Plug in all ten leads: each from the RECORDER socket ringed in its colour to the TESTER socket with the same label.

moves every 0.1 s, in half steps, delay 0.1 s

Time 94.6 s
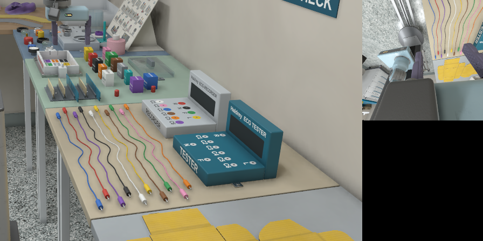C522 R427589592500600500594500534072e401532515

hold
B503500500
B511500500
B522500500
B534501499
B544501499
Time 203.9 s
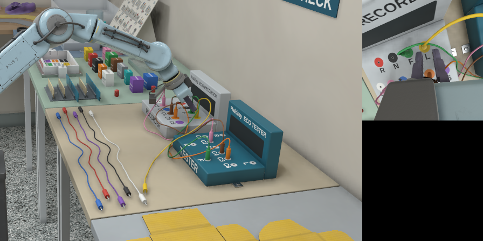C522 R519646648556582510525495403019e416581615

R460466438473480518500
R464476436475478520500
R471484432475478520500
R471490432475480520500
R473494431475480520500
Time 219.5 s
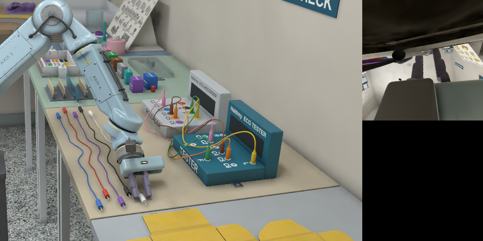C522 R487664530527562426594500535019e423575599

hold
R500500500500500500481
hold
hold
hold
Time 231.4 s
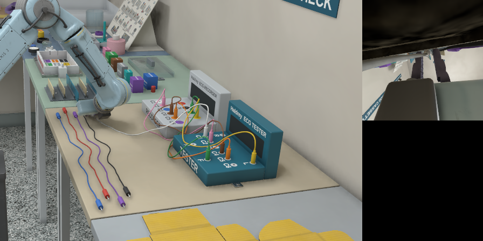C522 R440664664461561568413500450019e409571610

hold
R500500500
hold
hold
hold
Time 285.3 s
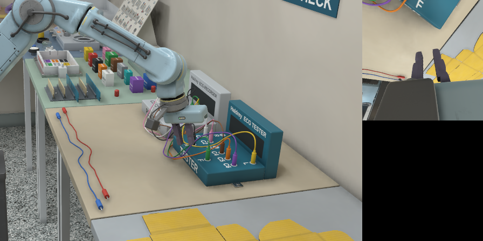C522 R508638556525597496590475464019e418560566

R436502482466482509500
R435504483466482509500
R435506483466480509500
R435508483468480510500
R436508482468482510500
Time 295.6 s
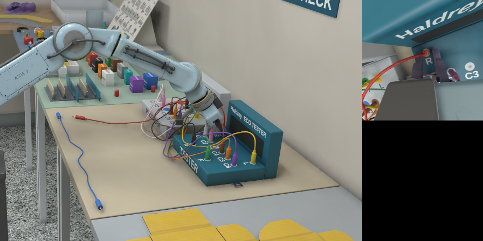C522 R543651618560579513519502402019e435587596

R467470502500504514500
R443460509502506524500
R428460513503508534500
R415466520502508538500
R408474527500508540500
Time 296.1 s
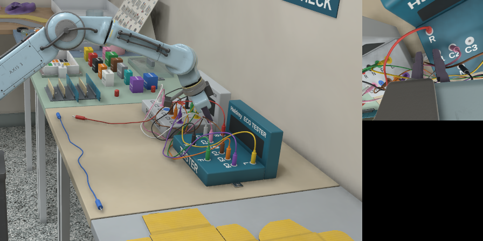C522 R527642621541590512512507401019e428579597

R404480531502510541500
R405486530503510540500
R403492533502508541500
R403498536500508540500
R404500537500508540500
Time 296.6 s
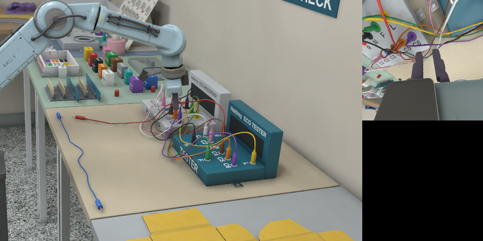C522 R502638629508599511500511401019e421574601

R404504534503508540500
R403508536502508541500
R403508536502510541500
R404512537502510541500
R405516536503508540500
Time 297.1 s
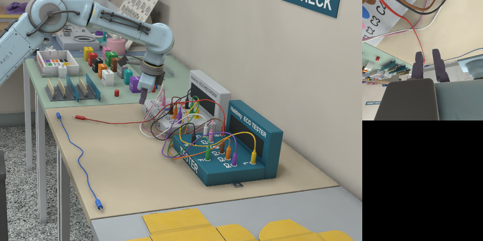C522 R476640639473595514487511401019e416571603

R407520534503508540500
R405524536502508541500
R410530534500508540500
R417536533502508538500e506510508
R424540529503508540500
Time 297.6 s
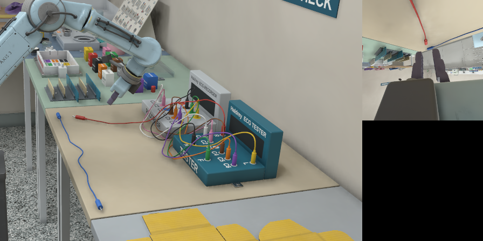C522 R452647648443580519477506403019e415572606

R432544526502508538500
R449542520502508533500
R465536513502506527500
R482526504501504516500
R489518503
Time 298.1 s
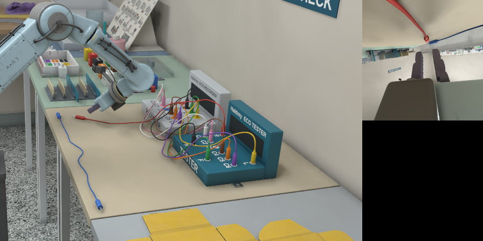C522 R440657653425562524469500405019e419578609

hold
hold
hold
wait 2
R484512504
R470524507499502501500
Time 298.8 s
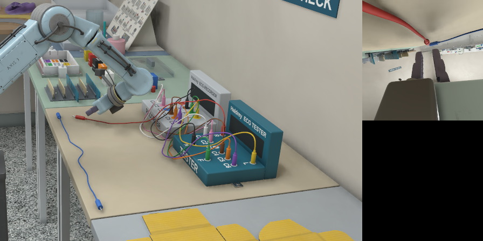C522 R439658653425562524469500405019e419578610

R468526507
R475520506
R482514504
R492508503
hold
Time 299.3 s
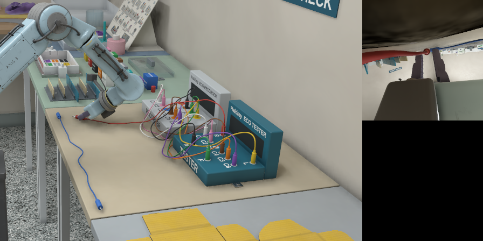C522 R432663655425561525469499405019e417578612

hold
R500500500500500500481
hold
hold
hold
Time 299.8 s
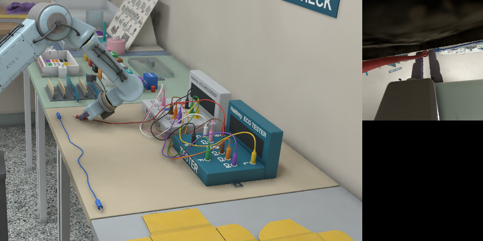C522 R432664655425561525469499405011e417579612

hold
hold
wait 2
R501478501501498493500
R506452503501494484500
R514430506501492476500
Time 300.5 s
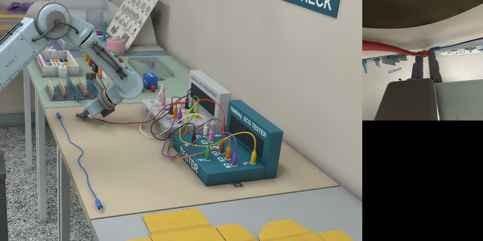C522 R432659655428565523471502404010e414575611

R524422510500490469500
R534420511501488465500
R542426514501488462500
R552434518501488462500
R552440521500488463500
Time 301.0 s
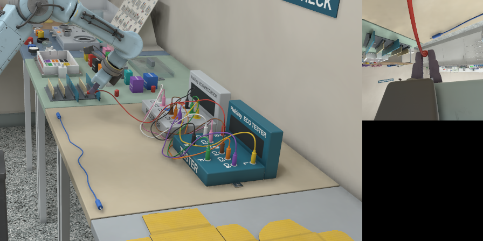C522 R443639658451585517483510402010e404566608

R559446522501488462500
R562450522501486462500
R565458522501488465500
R568462522503488463500
R568468525503488463500
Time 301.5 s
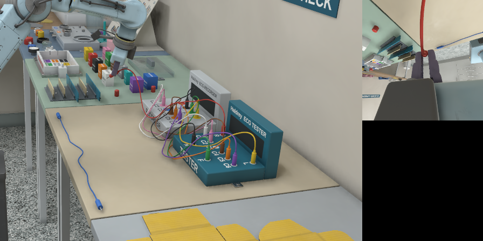C522 R460626664481597514499514401010e404567610

R568472525501488462500
R572476527501488462500
R572478524501488462500
R574486525501488462500
R571490525501488462500
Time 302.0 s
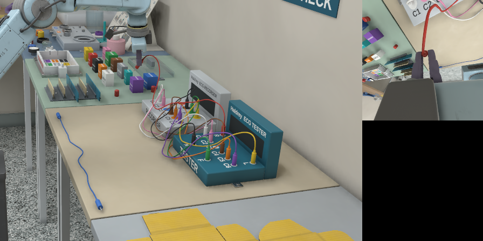C522 R479619671513598514516512402010e407573615

R574492525503488463500
R574496525503488463500
R575502524501488462500
R571510525501488462500
R572522524503490466500
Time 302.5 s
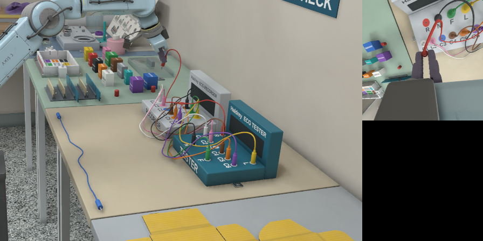C522 R499619678544588518530505405010e411580619

R567534521503492472500
R555552518501494479500
R541568513501496484500
R524578507
R508580503
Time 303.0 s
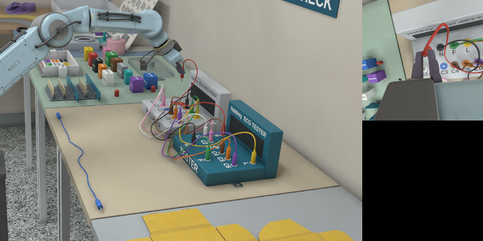C522 R512633682558579522535500406010e416589623

R500570500
R499554499
R499536499
R500520500
R500508500
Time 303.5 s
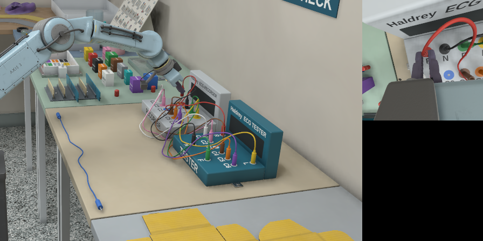C522 R512645682558579522535500406010e416591625

R500504500
hold
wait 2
R501504499
R504510499
R504512499
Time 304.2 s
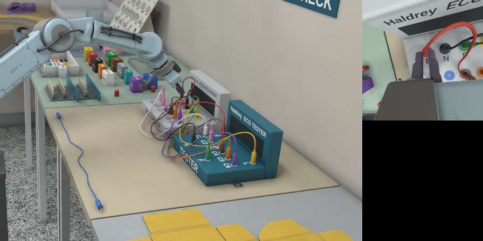C522 R512647682558579522535500406010e416592625

R501510499
R499512499
R500518500
R500522500
R500526500
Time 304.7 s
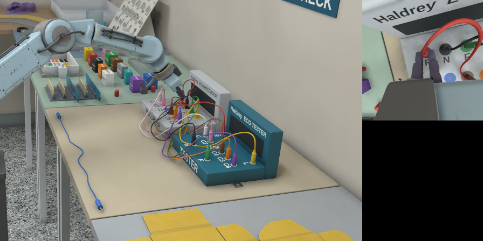C522 R512650681558578522535500406010e417592625

R500528500
R500534500
R501534501
R500524500499500504500
R500512500
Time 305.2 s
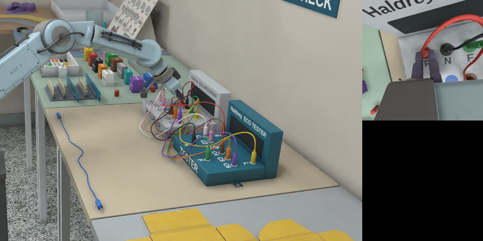C522 R512652681559577523535500407011e416593626

R500502500
R500498500
hold
hold
hold
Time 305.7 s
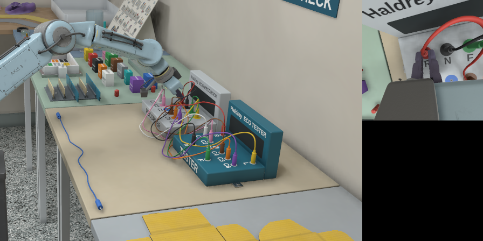C522 R512651681558579522535500406011e417593626

hold
R500496500
hold
hold
R500496500500500500510
R500496500500500500508
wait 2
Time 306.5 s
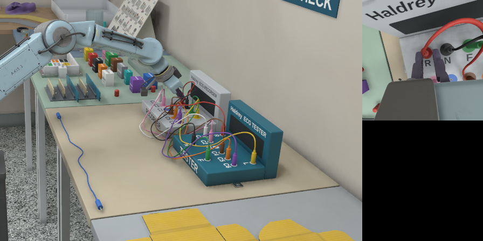C522 R512651682557579522535500407019e417593625

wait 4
R501504499
hold
hold
hold
R487486490496496501500
R472472480489492506500
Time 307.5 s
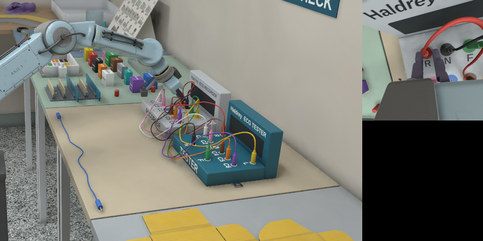C522 R511651681557579522537499407019e416592625

R462460459482486507500
R457460441476482510500
R456466422472478511500
R456474408470478513500
R457482401472480514500
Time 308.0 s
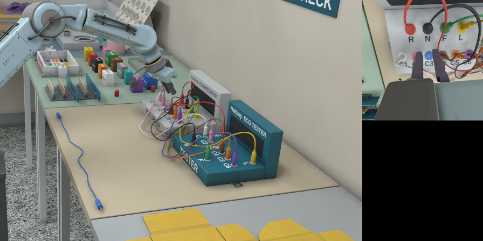C522 R501642666547587514551486415019e411579618

R459486400473480513500
R461490397472478511500
R464492397470478513500
R466494398472480514500
R464496394472480514500
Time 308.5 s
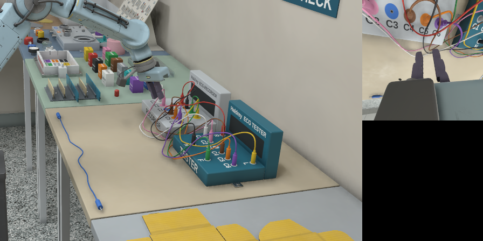C522 R490639636534594497570472434019e404563602

R466498395472478511500
R466500393470478513500
R467500394470478513500
R468502395472480511500
R467504394472480511500
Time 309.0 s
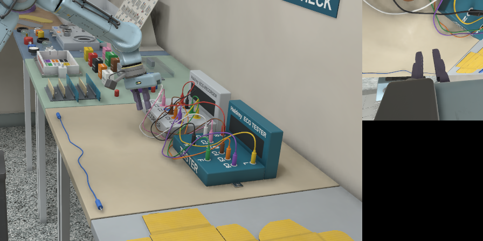C522 R480638608526594478584467458019e398555592

R468506393472480514500
R468506395473478513500
R468508395472478511500
R468508393472480511500
R471510395472480511500
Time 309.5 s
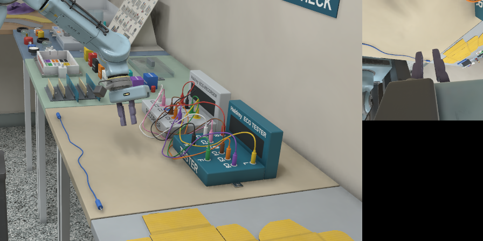C522 R471640579522589459594470484019e394551584

R471512398472480511500
R471516398472480514500
R471520395472478514500
R473522397472478511500
R473524400472480511500e511502491
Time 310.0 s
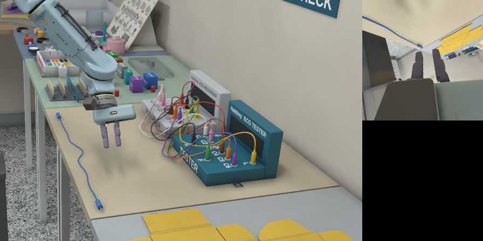C522 R463645551522578442598481510019e393549580

R476530403472480511500
R481534411472478511500
R487536428473480510500
R491536446476482510500
R496532462480486509500
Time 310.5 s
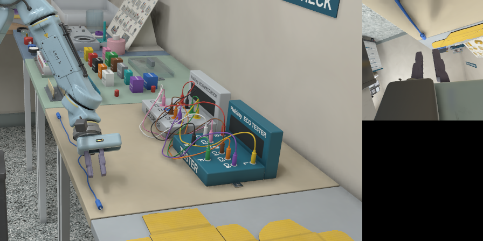C522 R459654529526565429595496531019e402554584

R500524477489490506500
R501518487496496501500
hold
hold
hold
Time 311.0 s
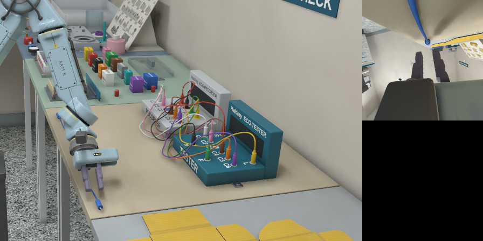C522 R459658526528562426594500535019e407558588

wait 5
R501498501
hold
hold
hold
R508512489
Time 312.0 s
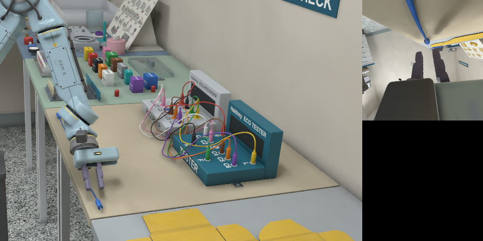C522 R459658526528562426594500535019e406558587

R514524477
R515526473499502501500
R510522476
R507514484
R503508492
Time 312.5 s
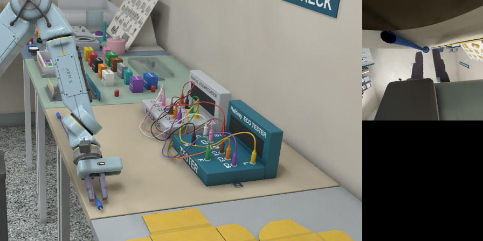C522 R462663521526562426594501534019e415563588

hold
hold
hold
R501500499500498500481
hold
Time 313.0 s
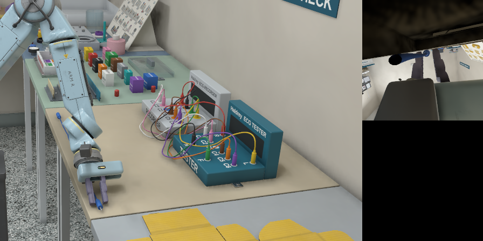C522 R462664520527562426594501535019e415563588

hold
hold
hold
hold
hold
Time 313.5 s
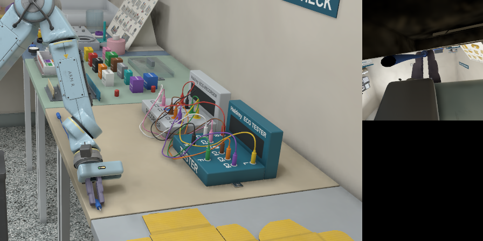C522 R462664520527562426594501535010e415563588

hold
R501478504506504497500
R504454507511510494500e456460468
R514436514518516490500e439444437
R524426524525520489500e435446427
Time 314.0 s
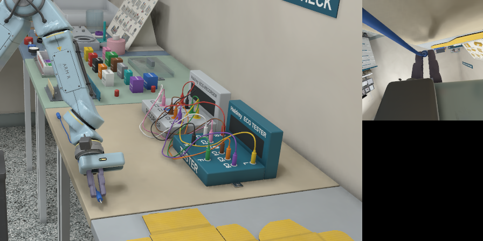C522 R464655522525566429596494529010e407556581

R533422535530522487500
R543428545530522487500
R551436554530522487500
R555440558531522489500
R557450559531522489500
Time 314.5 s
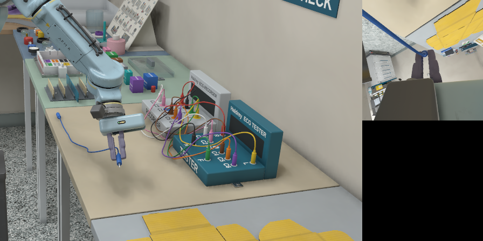C522 R475636534521581445597478504010e398549571

R560456562530524487500
R561460566530524487500
R562464568530522487500
R564468566530522484500
R564472566528522486500
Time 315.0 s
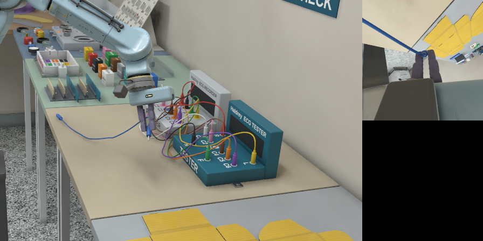C522 R492626552522591464592468476010e404552572

R564476566530522487500
R562480565530522487500
R564484566531522486500
R565486568531522486500
R565490568530522487500
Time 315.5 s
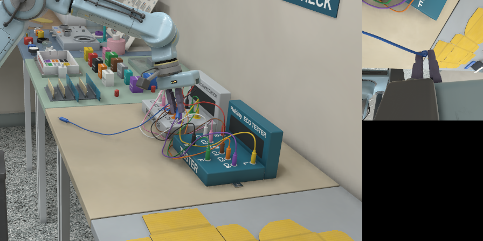C522 R508621568528595483581468452010e412557574

R565492568530524487500
R565496568528524486500
R565502568531522486500
R564514566531522486500
R560526559528522486500
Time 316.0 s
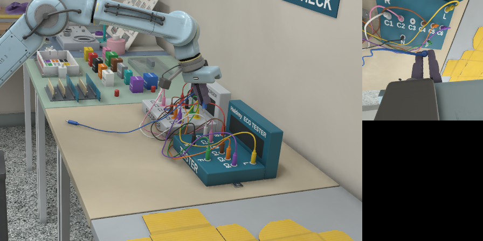C522 R527621588539592504562477425010e426569578

R548548551528522486500
R535568535531522486500
R518576515531522486500
R506576503528522486500
R500568497523520489500
